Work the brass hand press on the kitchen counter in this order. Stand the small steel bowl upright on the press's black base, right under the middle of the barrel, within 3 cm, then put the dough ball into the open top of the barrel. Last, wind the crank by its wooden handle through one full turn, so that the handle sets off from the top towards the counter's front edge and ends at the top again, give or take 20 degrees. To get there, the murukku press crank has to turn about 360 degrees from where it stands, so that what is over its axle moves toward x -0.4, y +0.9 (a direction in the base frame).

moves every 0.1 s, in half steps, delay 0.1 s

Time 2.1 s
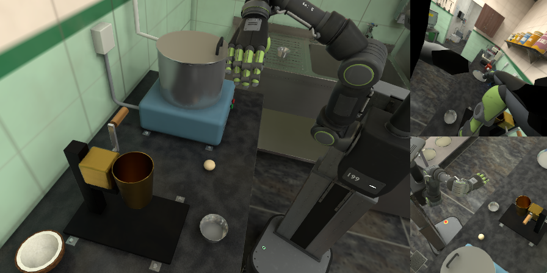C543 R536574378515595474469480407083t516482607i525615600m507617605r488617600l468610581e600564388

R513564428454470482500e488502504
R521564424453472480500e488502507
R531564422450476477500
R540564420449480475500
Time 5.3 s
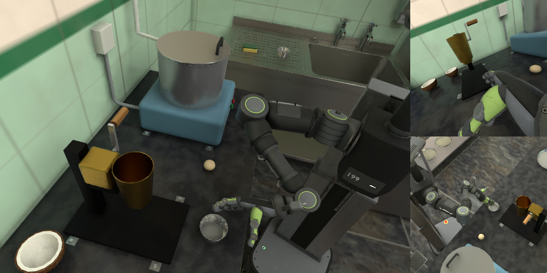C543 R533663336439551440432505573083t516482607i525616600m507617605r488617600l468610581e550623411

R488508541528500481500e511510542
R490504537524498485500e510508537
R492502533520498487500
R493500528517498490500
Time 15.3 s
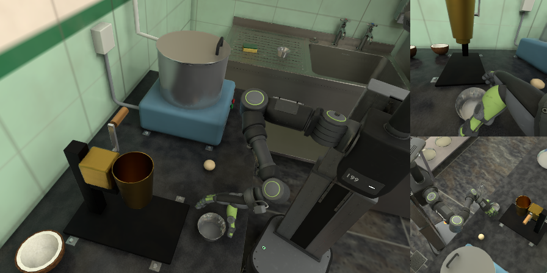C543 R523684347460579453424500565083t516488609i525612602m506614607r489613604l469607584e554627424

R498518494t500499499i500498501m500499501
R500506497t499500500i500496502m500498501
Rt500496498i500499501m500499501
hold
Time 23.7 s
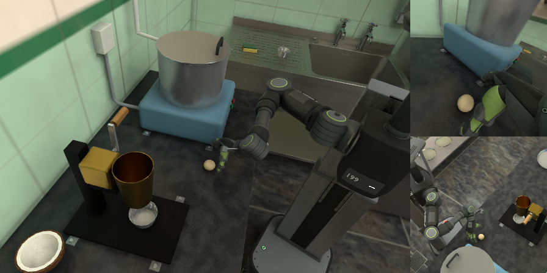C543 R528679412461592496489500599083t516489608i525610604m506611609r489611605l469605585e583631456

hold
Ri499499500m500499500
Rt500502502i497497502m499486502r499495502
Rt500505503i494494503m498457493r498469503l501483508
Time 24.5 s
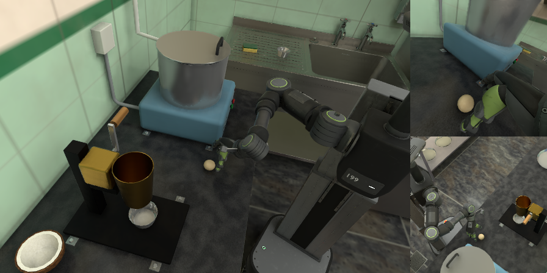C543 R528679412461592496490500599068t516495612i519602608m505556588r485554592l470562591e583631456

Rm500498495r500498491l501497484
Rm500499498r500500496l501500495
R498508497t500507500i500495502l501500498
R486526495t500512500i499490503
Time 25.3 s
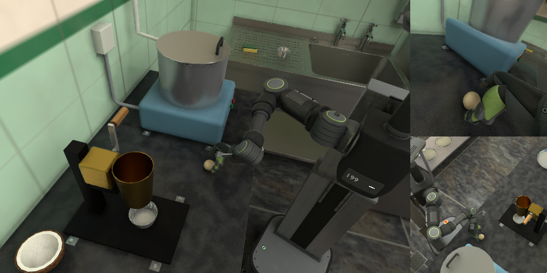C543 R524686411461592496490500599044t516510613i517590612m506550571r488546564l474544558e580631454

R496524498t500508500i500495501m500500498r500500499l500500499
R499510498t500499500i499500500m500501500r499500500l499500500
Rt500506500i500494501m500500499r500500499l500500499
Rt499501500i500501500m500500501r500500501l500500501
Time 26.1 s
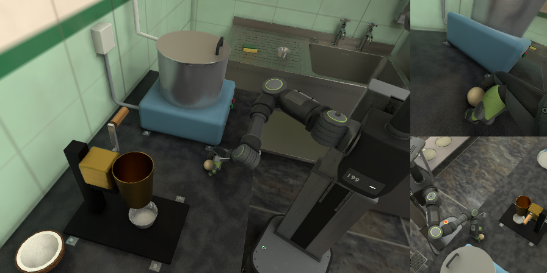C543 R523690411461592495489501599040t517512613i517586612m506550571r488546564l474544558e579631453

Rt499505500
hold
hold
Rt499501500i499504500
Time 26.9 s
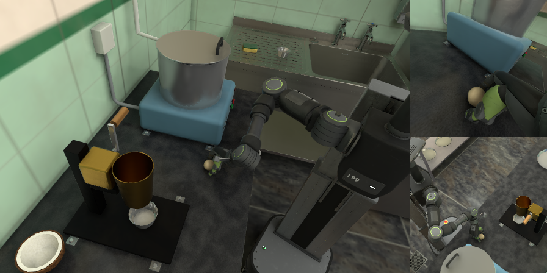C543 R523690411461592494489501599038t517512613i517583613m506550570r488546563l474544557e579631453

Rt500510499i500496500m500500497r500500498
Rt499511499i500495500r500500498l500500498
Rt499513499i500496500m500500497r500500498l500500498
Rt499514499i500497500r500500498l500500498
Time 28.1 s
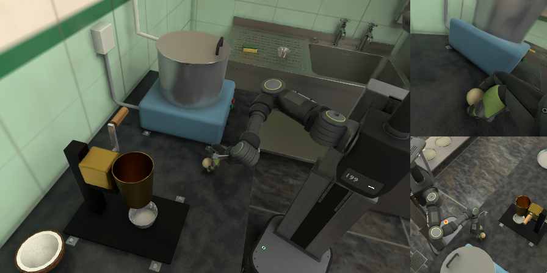C543 R521684409462592495488500599025t516521613i518575613m506550563r488547557l474545552e578631453

R455410449510466500500t501506499m500500502r500500502l500499502
R451410447510462500500t501506499i500496500
R452410446510460500500t501507499i500495500
R452410446508460501500t501508499i501493500m500500499r500500499l500501499
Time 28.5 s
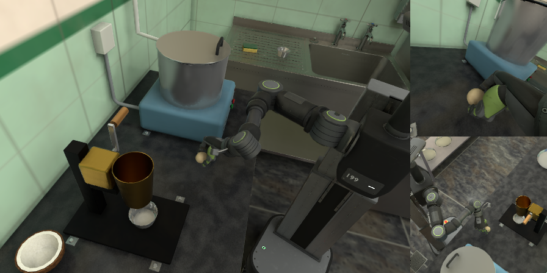C543 R513666400463593493467494594024t516522613i517575613m506550565r488547558l474544554e572630449

R452412446508460501500i501492500
R452414446510460500500t501508499m500500498r500500498
R453414448510460500500i500494500l500500499
R452412446510460500500i500496500
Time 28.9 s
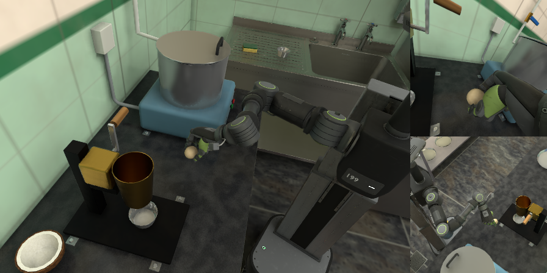C543 R501646388467594489439488579023t517522614i518573613m506550563r488547557l474545553e564627441

R452410446508460501500
R452412446508462501500i500494500
R451414447510462503500
R447414442510460503500
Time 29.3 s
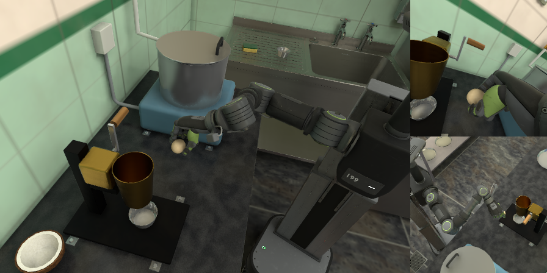C543 R493631379471595486422485561023t517523613i518574613m506550563r488547557l474545552e559624434

R442424436508460501500
R437438429508464501500
R429462421508468501500
R426488418507474502500
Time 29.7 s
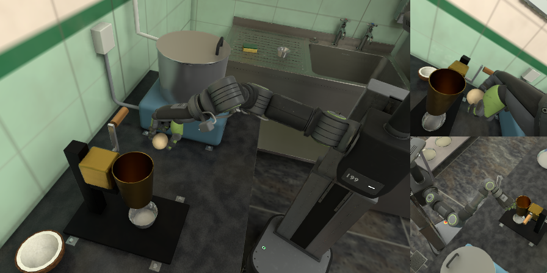C543 R481616366475596485409482537022t517523613i518573613m506550563r488547557l474545552e553617421

R437518429504482502500e487490430
R453540448502490503500
R474546472501496502500
R491540492500498503500
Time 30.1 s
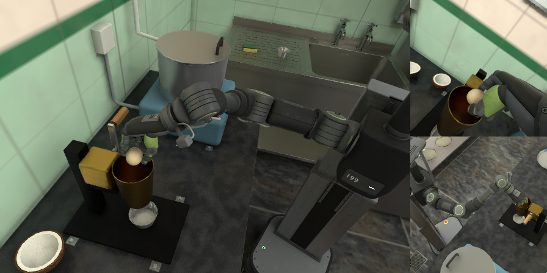C543 R468617352478596485404481523022t517523613i518573613m506550563r488547557l474545552e550614407

R501534502
R504528502t501506499i500497500
R503516500t501505499i500498500m500500501r500500501l500500501
Rm500500502
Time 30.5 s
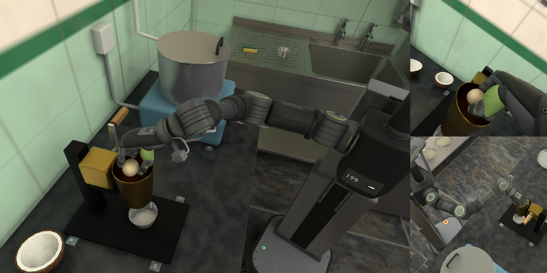C543 R466625351477596485404480522022t517523613i518573613m506550563r488547557l474545552e550616408

Rr500500502
Rl500500501
hold
hold
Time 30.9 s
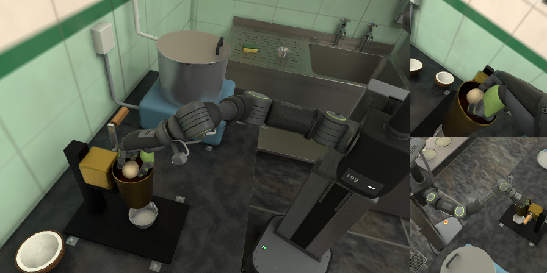C543 R466626351477596485404480522022t517523613i518574613m506550565r488547558l474545553e550616409

hold
R504496502
hold
hold
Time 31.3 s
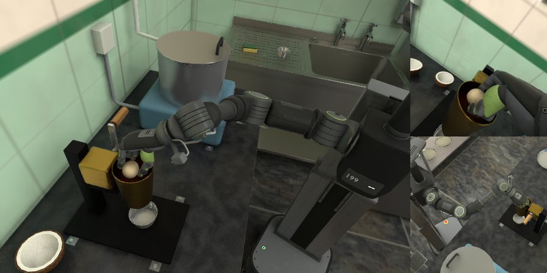C543 R466626351477596485404480522022t517523613i518574613m506550565r488547559l474545554e550616409

hold
Rt500504500i500498500
Rt500501500i500499500
Rt500499500i500501500
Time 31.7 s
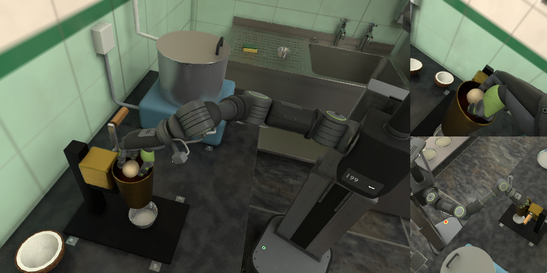C543 R466626351477596485404480522023t517523613i518574613m506550565r488547559l474545554e550616409

Rt500499500i500501500
Rt500498500i500502500
Rt500498500i499503500
Rt500495500i499507500m500500501r500500501l500500501
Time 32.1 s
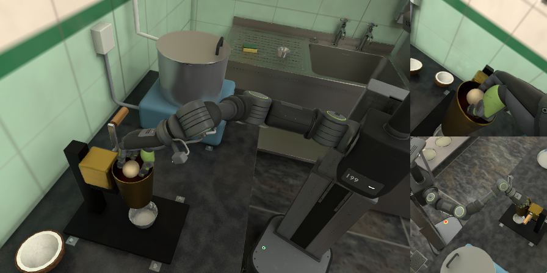C543 R466626351477596485404480522025t517521614i518576613m506550565r488547559l474545554e550616409

Ri499507500m500500502r500499503l500499502
Rm500501503r500499503l500499503
Rt500499500m500501503r500499503l500499503
R500496500i500503500m500500502r500500502
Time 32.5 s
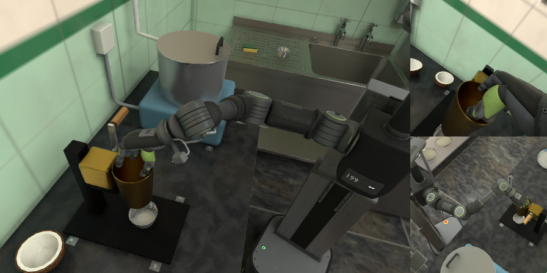C543 R467626351477596485404480522032t517517614i517581613m506550567r488546561l474544556e550616409

R500478500m500500502
R501456502t499500500r500500501
R506434511i499504500
R509424518m500500501
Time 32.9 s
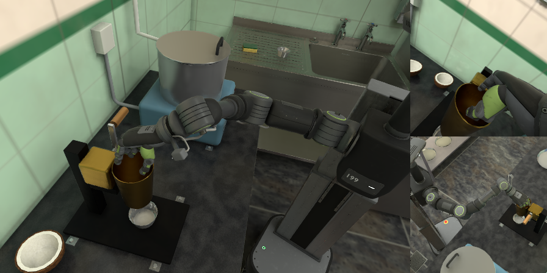C543 R466622351477596485404480522033t517517614i517582613m506550569r488546563l474544557e550615407

R510430523i499500500
R511448522
R506472515
hold
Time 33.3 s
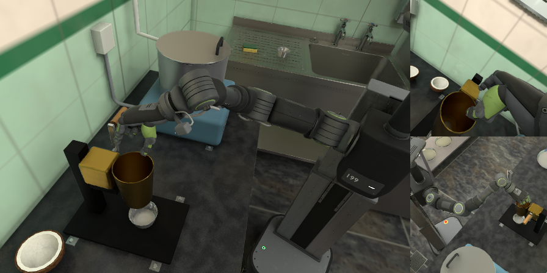C543 R468609355477596485404480522034t516516614i517583613m507550570r488546563l474544557e551610406

hold
hold
hold
R504498499
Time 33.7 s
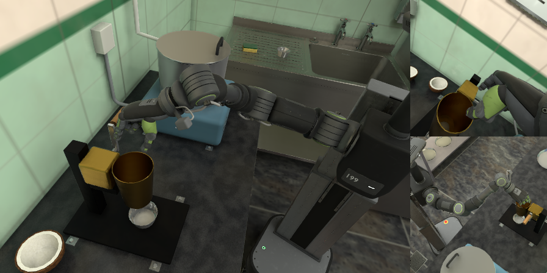C543 R467608356477596485404480522034t516516614i517583613m506550570r488546563l474544557e551610406

Ri501500500
Rt500498500i501503500m500500503r500500501
Rt500493500i502509499m499501518r500498513l501499505
Rt500486500i504513498m498518537r499506535l500502522
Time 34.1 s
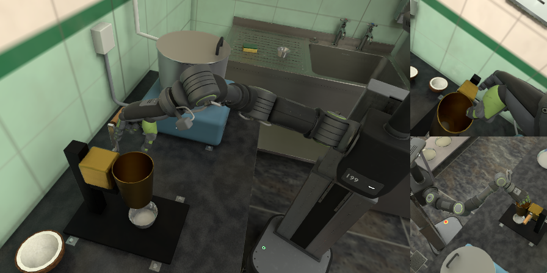C543 R468608356477596485404480522034t516516614i517583613m507550571r488546564l474544557e551610406

Rt500484499i507514497m500546539r499533546l498521537
Rm501544527r499552534l495548530
Rm502535508r500546514l496552512
Rt500497500m501517500r502528499l498534498
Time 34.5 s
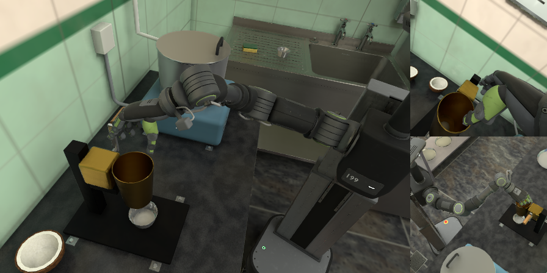C543 R468608356477596485404480522074t516501613i523597611m505585615r487572611l473561594e551610406

Rl501514495
R502498503t500505500i501497501m500499499r501499499l501499500
R500496520499500506500t500511500i500491502m500491499r501491500l501493503
R496494541498500514500t500512500i500488503m500489500r500486500
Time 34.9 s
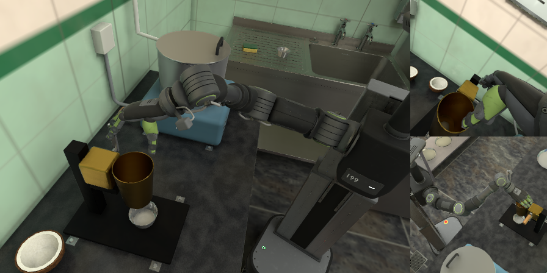C543 R468608356477596485404480522083t516499613i525598611m507601615r488598611l471595592e551610406

R490494570497498522500t500512500i500490502m500488500r500487500l501495502
R486494588497496530500t500512500i500492501m500487500r500489500l501495502
R484492602498496534500t500511500i500490501m500488500r500494500l500494502
R482496603496498535500t500499500i500501500m500501500r500499500
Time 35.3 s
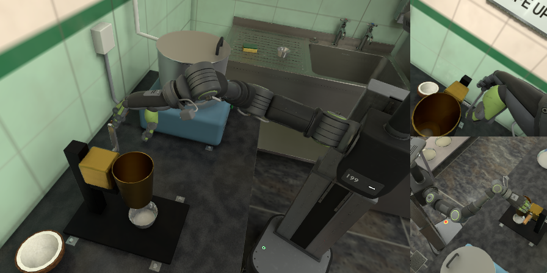C543 R465607368464592483408467521056t516514613i525585613m506586614r489582611l472587596e553615419

R469516586497498530500t501510499i500495501m500498500r500499500l500494502
R455540561498498524500t501500500i500499500m500497500r500498500l500502500
R451556524498498514500t500504500i500496500r500498500l500499500
R457556500499500506500t500501500i500498500m500496500l501497501
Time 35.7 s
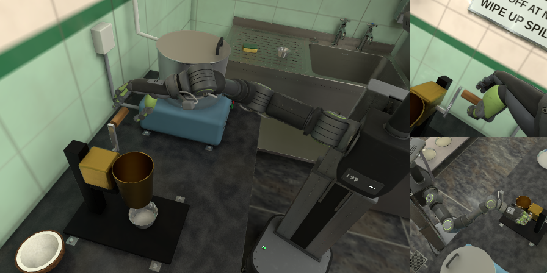C543 R458610386446582481416449520043t516521613i525580614m506581614r489579611l472582598e558623433

R468548487
R475536486l500499500
R480532490
R482526493t501513497i500497500m500496499
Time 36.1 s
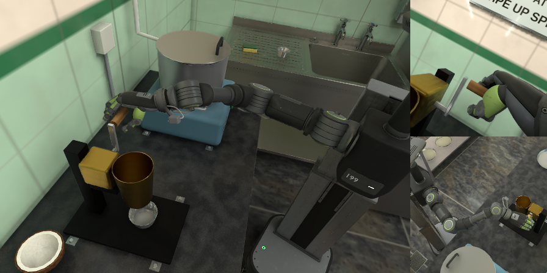C543 R450620385444580481418447520040t516522613i525578614m506578614r489578611l472579598e558624433

R491516494t500501500i500502500m500500499l500501500
Rt500503500i500502500m500499500
Rt499494501i500501500m500502500l500499500
Ri500499500m500501501l500499500
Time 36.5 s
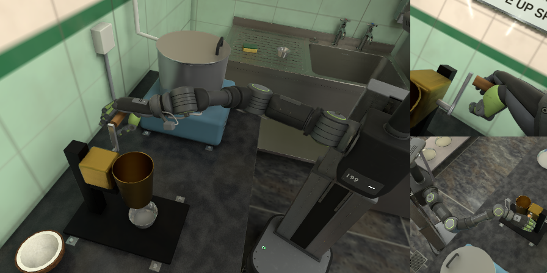C543 R448623384444580481418447521035t517526612i525579614m506576614r489578611l472580598e557624431

hold
Rt500503500i500498500m500496500r500495500l500499500
Rm500495500l500500501
Rm500494500r500495500
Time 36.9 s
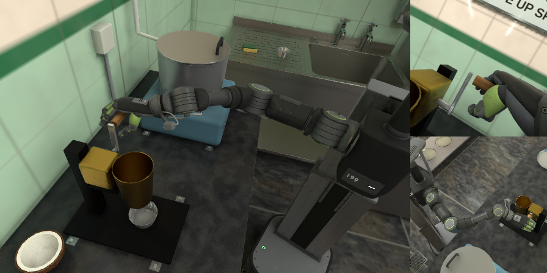C543 R448624384444580481418447521038t516523613i525578614m506577615r489577611l472578598e557624431

Rt500503500i500499500m500495500r500495500l500499500
Rm500495500r500495500l500495501
Rt500502501i500499500m500495500r500495500l500494501
Rt500503501i500504500m500495500r500495500l500494501
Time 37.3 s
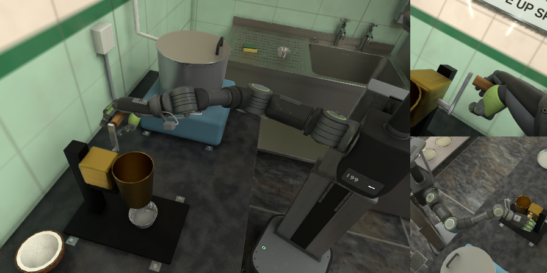C543 R448624384444580481418447521029t516528613i525576614m506570614r489571611l472575599e557624431

Rt500503500m500495500r500495500l500495500
Rt500505500m500494500r500495500l500495500
Rt500506500m500494500r500495500
Ri500501500m500494500r500495500l500499500
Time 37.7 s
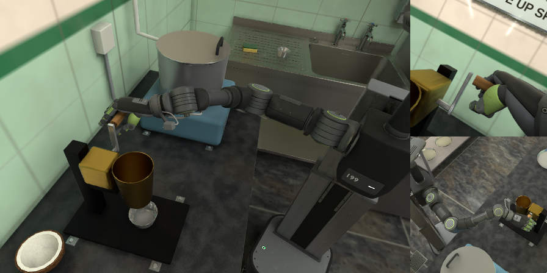C543 R448624384444580481418447521025t516531613i525580614m506564615r489565611l472568599e557624431

Rt500505500m500494500r500495500
Rt500506500m500494500r500495500l500499500
Rt500506500r500495500
Rt500506500r500496500
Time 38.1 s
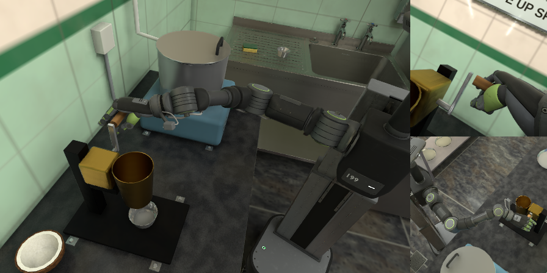C543 R448624384444580481418447521016t516537614i525581614m506557615r489559611l472567599e557624431

Rt500506499r500497500l500498500
Rt500505499
Rt501508498i500497500m500498499r500506500l500497500
Rt503521492i500490500m500495497
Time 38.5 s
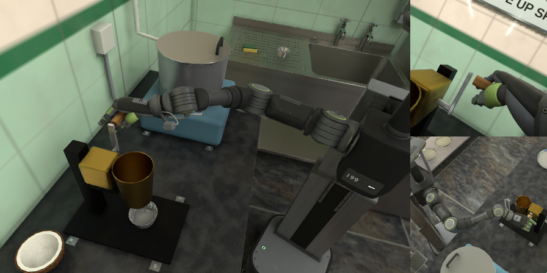C543 R448624384444580481418447521008t516543613i525581614m506554615r489555612l472565599e557624431

Rt499500500i500496500m500500499r500499500
Rt499498501i500498500
Ri500497500l500499500
R503500498i500498500l500498500
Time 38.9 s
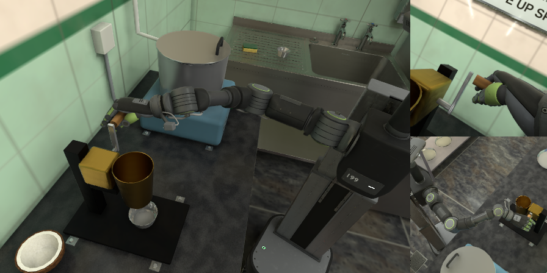C543 R448624384444580481418447520004t516544613i525575614m507555614r489557612l472563599e557624431

R510502497i500497500
R522504493i500495500l501497500
R534506489i500495499l501496500
R546514485t501512496i500494499m500498499r500503500l500499500
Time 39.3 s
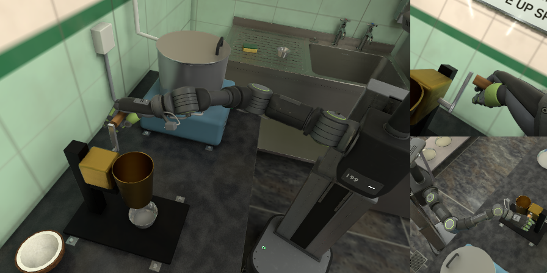C543 R449624384444580480417447520003t516544613i525572614m506555614r489555612l472561599e558624432

R555526484t504528486i499487498m499493497
R555538484t508540473i498481495m499489494l500501500e524510535
R551550485t506530480i499485496m499489495e522506533
R542558489t506529478i499481494m500488494r500499499
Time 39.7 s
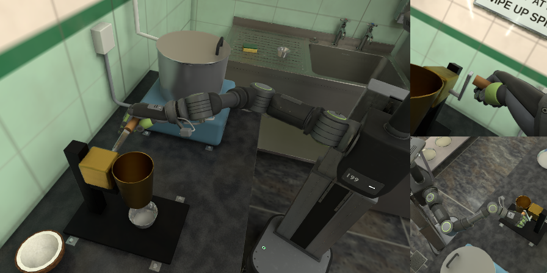C543 R459627381443580480418447521000t517556609i524565613m505555614r489558611l472560599e561626438

R537564490i499483494r500498499
R526570491t507530477i498483494m500487494r500494498l500499500
R515574494r500496498l500498500
R504576495r500497499
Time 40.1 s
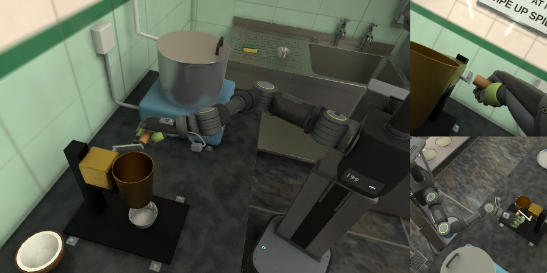C543 R466637380443580481418446521000t517555609i525562613m505553614r489555610l472560599e565627442

R492576499
R480576500t507532476
R468574504
R458564507r500499500
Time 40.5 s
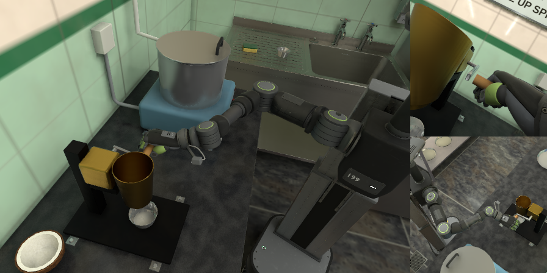C543 R466650380442580482419446521000t517555609i525561612m506553614r489552609l472558599e565628442

R446558508
R440546510
R434534512m499488494r500499500
R430522513
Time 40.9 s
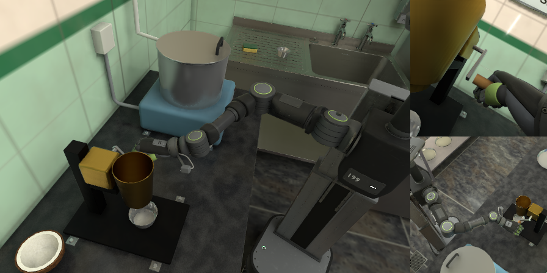C543 R458661382442580483419445520000t517554609i525561612m506552614r489552609l472558599e562628438

R427508512t508534475
R428492511r500499500
R431478511
R437462509t508535474
